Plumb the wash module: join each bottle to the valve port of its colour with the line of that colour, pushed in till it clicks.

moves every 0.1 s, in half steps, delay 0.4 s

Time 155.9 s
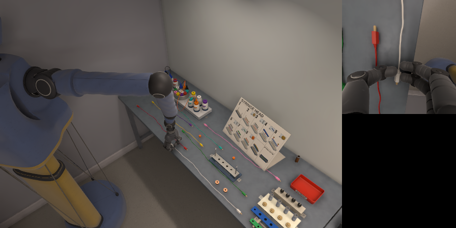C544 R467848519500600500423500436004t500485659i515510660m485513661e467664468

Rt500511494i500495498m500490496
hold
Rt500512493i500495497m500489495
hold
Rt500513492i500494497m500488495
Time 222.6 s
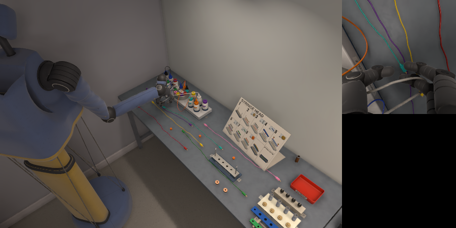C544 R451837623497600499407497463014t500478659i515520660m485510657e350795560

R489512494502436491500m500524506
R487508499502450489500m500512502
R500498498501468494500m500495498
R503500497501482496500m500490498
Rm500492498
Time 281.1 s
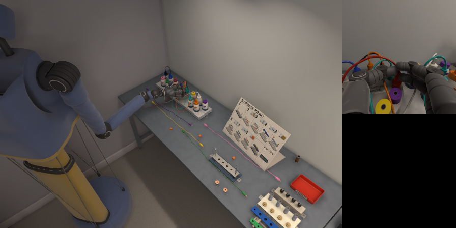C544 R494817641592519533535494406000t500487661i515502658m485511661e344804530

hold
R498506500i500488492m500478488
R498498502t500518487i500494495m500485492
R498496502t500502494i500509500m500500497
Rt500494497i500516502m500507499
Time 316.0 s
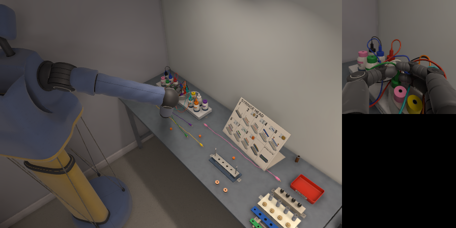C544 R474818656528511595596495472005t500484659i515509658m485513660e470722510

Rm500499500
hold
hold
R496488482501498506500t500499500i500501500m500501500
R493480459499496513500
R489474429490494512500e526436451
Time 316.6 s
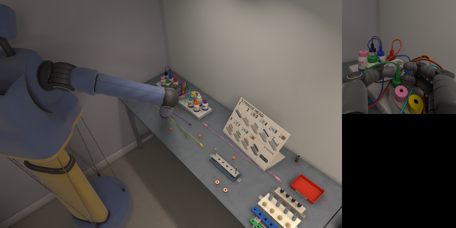C544 R473818656529511595596495472017t500480659i515519660m485519660e470722510

R484474405483490506500e531412436
R482474387474484491500e530394422
R481476381465478479500
R483480383461472470500
R484484389461466461500
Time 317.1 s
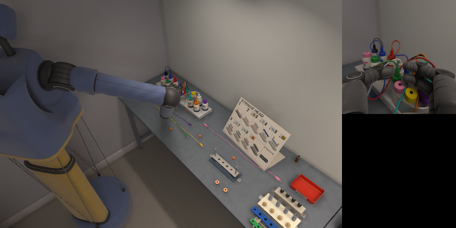C544 R472814645525517595597500475018t500479659i515520660m485520660e475709499

R487484392462460455500
R490486396463456453500
R493486403467454452500
R497488411471450451500
R500488414473446451500
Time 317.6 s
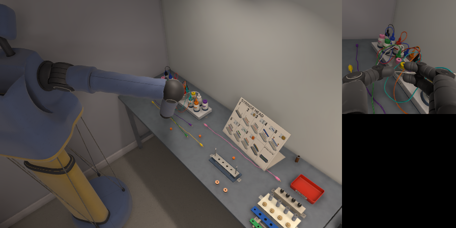C544 R467810615512543589596471502019t500479659i515520660m485520660e479679478

R501490418475446452500
R502490426478444454500e486450462
R505490429480442453500e487450466
R506490433482440457500
R506492435485438458500
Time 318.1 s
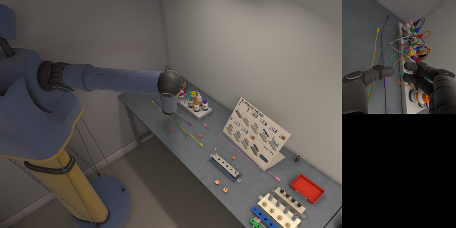C544 R467807590500564577562439550019t500479659i515520660m485520660e476658464

R510492441487438460500
R512490442489436459500
R512492444492434461500
R511492446492434463500
R513494448494434462500
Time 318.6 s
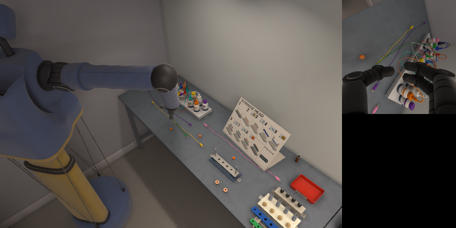C544 R468806571491577563498437577019t500479659i515520660m485520660e473645458

R514496452496434464500
R517496455497432466500
R517496455497432468500
R516498460498434470500
R518498461500432469500
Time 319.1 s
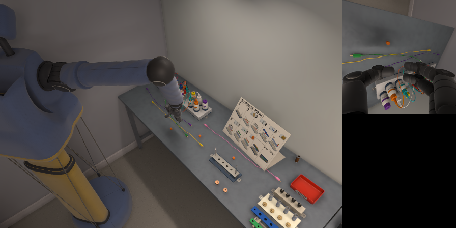C544 R472805557486585550433454558019t500479659i515520660m485520660e471636457

R519498463500430471500e500492510
R521500463500430471500e503500512
R521504467500430473500
R521506467501430475500
R522508471501430475500
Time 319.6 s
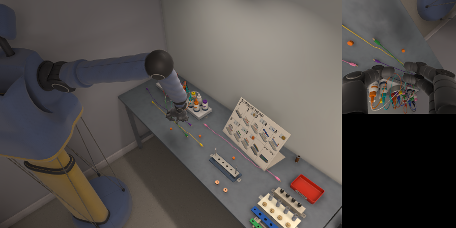C544 R477805545483591539402481503019t500479659i515520660m485520660e470630460

R525508472501428475500
R525512474501430475500
R526516476501428477500
R526520478499428478500
R531524481499428478500
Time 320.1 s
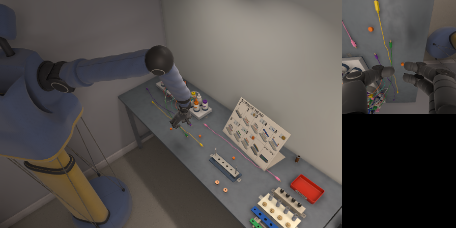C544 R484808537483594528420504441019t500479659i515520660m485520660e471628465

R532534485497428478500
R532542487495430478500
R531556491491432479500
R532564497488440480500
R525568503486452485500
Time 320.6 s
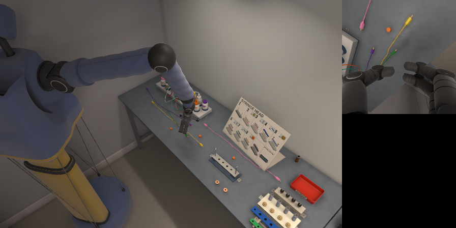C544 R493814531487597518477515404019t500479659i515520660m485520660e474632471

R518562506487466486500
R509548504490482490500
R505532503494492493500
R500514502497496497500
R498502500
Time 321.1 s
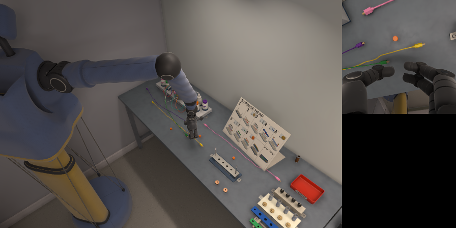C544 R502831530496600504533505406019t500479659i515520660m485520660e478651476

R496498501500500498500
hold
hold
hold
hold
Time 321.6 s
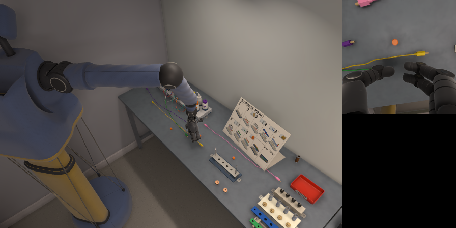C544 R503838530500600500539500408019t500479659i515520660m485520660e479658476

hold
R502484500
R507470503
R511452506
R516440507
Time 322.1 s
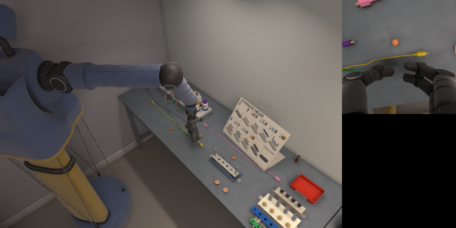C544 R503838530500600500539500408019t500479659i515520660m485520660e479658476

R518438506
R513446505
R509460504
R507474503
R502486500
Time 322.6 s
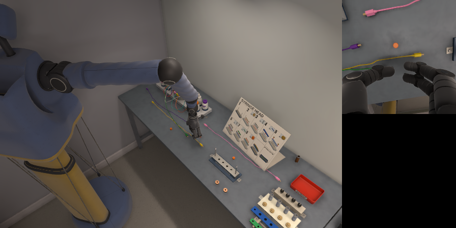C544 R507826532501600500539500408019t500479659i515520660m485520660e478648476

R500494498
hold
hold
hold
hold
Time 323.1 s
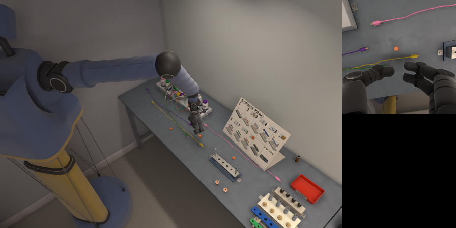C544 R509820533500600500539500408019t500479659i515520660m485520660e477643476

hold
hold
hold
hold
hold
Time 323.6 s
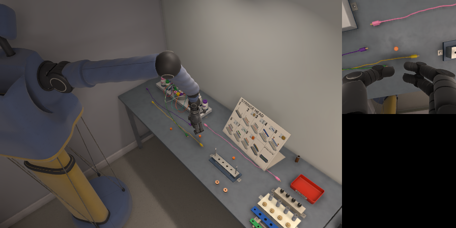C544 R509820533500600500539500408019t500479659i515520660m485520660e477643476

hold
hold
hold
hold
hold
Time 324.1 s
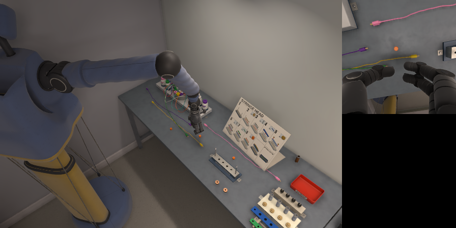C544 R509820533500600500539500408019t500479659i515520660m485520660e477643476

hold
hold
hold
hold
hold
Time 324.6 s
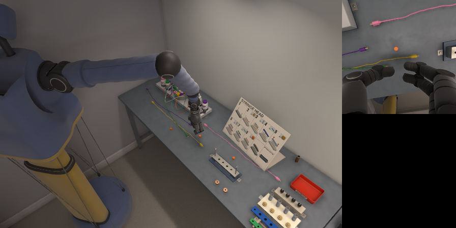C544 R509820533500600500539500408019t500479659i515520660m485520660e477643476

hold
hold
hold
hold
hold
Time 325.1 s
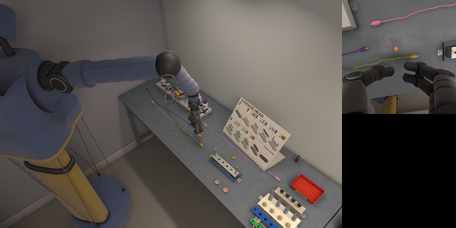C544 R509820533500600500539500408019t500479659i515520660m485520660e477643476

hold
hold
hold
R490484510502502500500
R481470527504508499500
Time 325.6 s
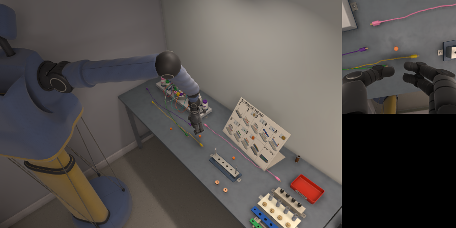C544 R509820533500600500539500408019t500479659i515520660m485520660e477643476

R468462552506516499500
R453462578508524500500e500512492
R447464595512530499500e502526489
R444468600514534499500
R443472604514536499500
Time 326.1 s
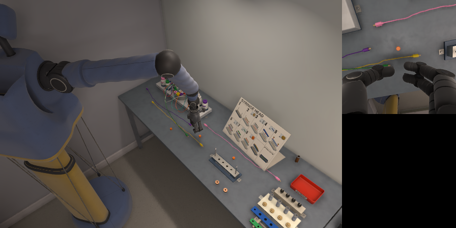C544 R505816539501600503533502406019t500479659i515520660m485520660e477641476

R442476602513536501500
R443478604515538503500
R443480604517540502500
R443482604517540502500
R443484604515542505500
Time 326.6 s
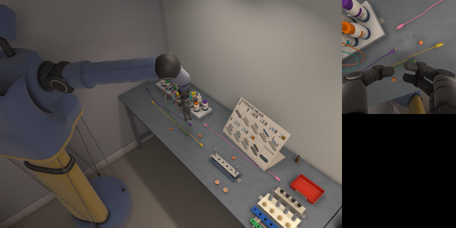C544 R492809564504599513506512401019t500479659i515520660m485520660e478649474

R443486606518544508500
R446488608519548510500
R447494606519552512500
R451498603521554514500
R460500599523556513500
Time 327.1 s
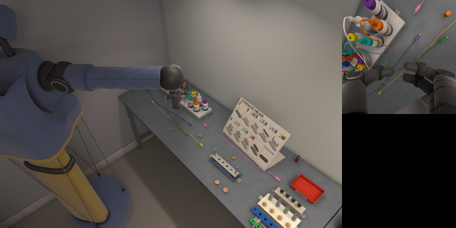C544 R477804593507597525468526409019t500479659i515520660m485520660e480669478

R467502595524558515500
R477502591526560515500
R490502588529558512500
R508498586532556507500
R525490587535556503500
